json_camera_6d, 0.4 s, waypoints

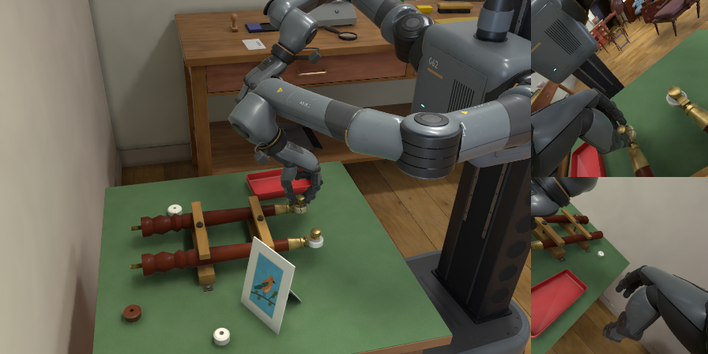R -8 -165 1282, -1 83 55, -91 21 -34, 61, tips 17 8 124, 27 86 125, 6 85 124, -13 41 66. L 77 42 1118, 0 83 55, -98 11 -17, 15, tips 17 -30 124, 25 -61 125, 6 -61 125, -13 -40 67. Base. Camera 1422, 0 -83 -55
{"right": {"position": [-0.008, -0.165, 1.282], "rotation": [0.405, 0.512, -0.758, -0.914, 0.214, -0.344], "gripper": 0.061, "thumb": [0.017, 0.008, 0.124], "index": [0.027, 0.086, 0.125], "middle": [0.006, 0.085, 0.124], "ring": [-0.013, 0.041, 0.066]}, "left": {"position": [0.077, 0.042, 1.118], "rotation": [0.202, 0.541, -0.817, -0.979, 0.111, -0.168], "gripper": 0.015, "thumb": [0.017, -0.030, 0.124], "index": [0.025, -0.061, 0.125], "middle": [0.006, -0.061, 0.125], "ring": [-0.013, -0.040, 0.067]}, "base": [0.000, 0.000, 0.000]}

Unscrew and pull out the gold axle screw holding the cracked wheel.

{"right": {"position": [-0.008, -0.165, 1.283], "rotation": [0.396, 0.507, -0.765, -0.918, 0.209, -0.337], "gripper": 0.062, "thumb": [0.017, 0.007, 0.124], "index": [0.027, 0.086, 0.125], "middle": [0.006, 0.085, 0.125], "ring": [-0.013, 0.041, 0.066]}, "left": {"position": [0.078, 0.043, 1.119], "rotation": [0.201, 0.541, -0.817, -0.980, 0.112, -0.167], "gripper": 0.000, "thumb": [0.020, -0.058, 0.112], "index": [0.024, -0.048, 0.119], "middle": [0.006, -0.050, 0.119], "ring": [-0.013, -0.040, 0.062]}, "base": [0.000, 0.000, -0.001]}
